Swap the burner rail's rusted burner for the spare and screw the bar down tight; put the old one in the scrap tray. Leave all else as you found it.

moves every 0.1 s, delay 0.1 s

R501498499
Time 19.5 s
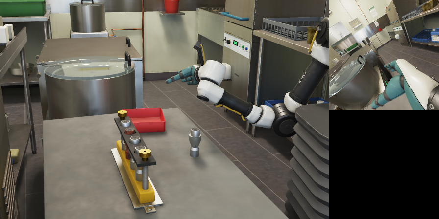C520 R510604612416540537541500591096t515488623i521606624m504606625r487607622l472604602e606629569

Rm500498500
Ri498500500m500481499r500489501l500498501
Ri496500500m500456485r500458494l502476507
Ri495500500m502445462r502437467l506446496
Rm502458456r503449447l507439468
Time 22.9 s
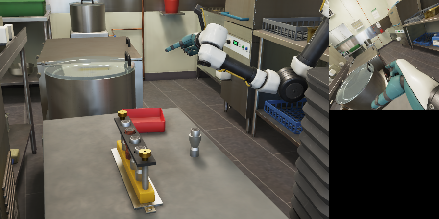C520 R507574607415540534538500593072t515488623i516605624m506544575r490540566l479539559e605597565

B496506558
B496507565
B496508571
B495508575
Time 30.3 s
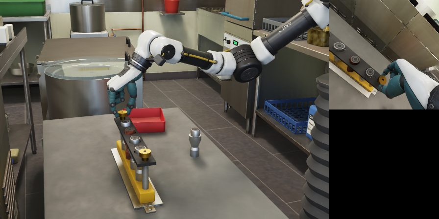C520 R470607524500600500417500444010t513530624i517565625m506544563r490541557l478541552e564573561

R501498500500456500500t509539481r499502499
R501497499500465500500
R502497499499481500500
Rt505536483i507464482
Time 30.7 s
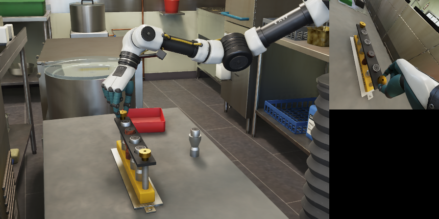C520 R470607524500600500458500409010t516530624i515565625m506545562r490542556l478542551e556565556

Rt506538482i508463482
Rt506539481i508462480
R502498498t505531488i506470487
R501498493t502511497i502489497
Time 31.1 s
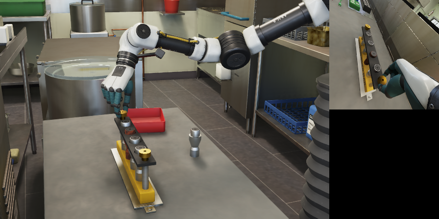C520 R470607524500600499460499408010t515530624i515565625m506545562r490543556l478542551e556565556

R498497489t500499500i500501500
R490497488500503500500t500498499i500504500
R482498489500506501500t501499499i500508500
R482498486500507501500t501497499i500509501m500498503r500500503l501498503
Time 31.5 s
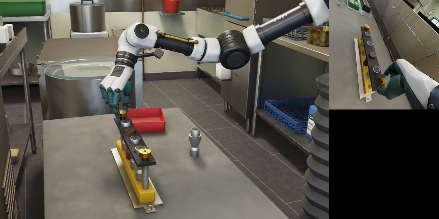C520 R467606522500600499458500409022t514519625i515566625m506545562r490543556l478542551e553563550

R488498481500507500500t502500499m500499506r500499504l500499503
R499498479500507500500i500504500r500498507l500499504
R509498482500507500500t505504500m500500506r500499504l500499502
R518498490500507500500t506503500m500500506r500500504l501497504
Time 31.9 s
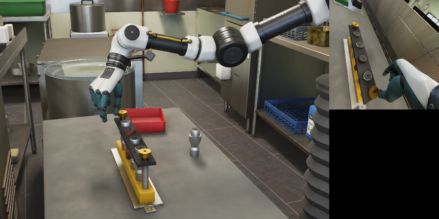C520 R462606514500600499450499413025t511519623i515574625m506543568r490541561l478541555e553563544

R522499500501508500500t507500501m500500505r500500502l501498503
R519499511501508500500t505497501r500500502l501499503
R512500518500507500500t502496501r500500502
R500499521500507500500t500496501m500500501
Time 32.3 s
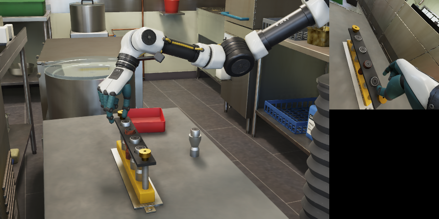C520 R470606515500600500442500419023t519521624i515574625m506543573r490541564l479538558e559571554

R491499519500507500500t498497500r500499501l500501501
R483498512500507500500t495498500
R480498502500507501500t493501500
R482497490500506501500t493505500
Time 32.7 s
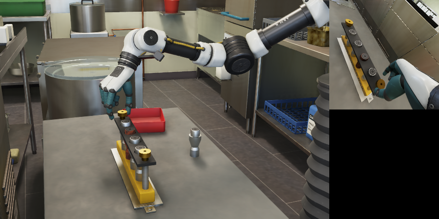C520 R465607522500600499434500424031t518513625i515574625m506543574r490540566l479539559e557568553

R489497483500506500500t496507499
R499497480500507500500t500508499
R509497481500507501500t503507499
R518497488500507501500t506504500
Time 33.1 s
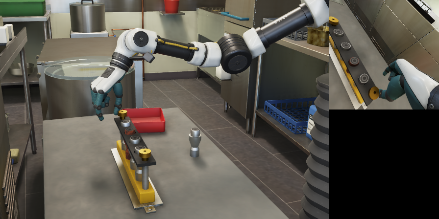C520 R461606517500600499428500431023t508521623i515574625m506543574r490540566l479539559e556568547

R522499498500507500500t507499501
R518499510500507500500t506495501
R512499518500507500500t503493502
R501499522500507500500t500492501
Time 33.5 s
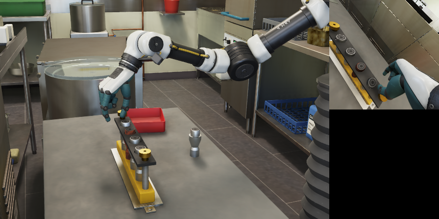C520 R468606516500600499422499437019t519526623i515574625m506543574r490540566l479539559e562574554

R492499521500507500500t497492501
R483499513501507500500t493496500
R480498503501506500500t492501500
R483497491500506501500t494505500
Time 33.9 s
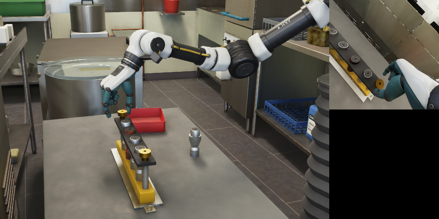C520 R464606524500600500416500445032t517512625i515574625m506543574r490540566l479539559e559571553

R489497483500506501500t498507500
R500497480500507501500t501508500
R509497481500507500500t504506500
R518498488500507500500t508502500
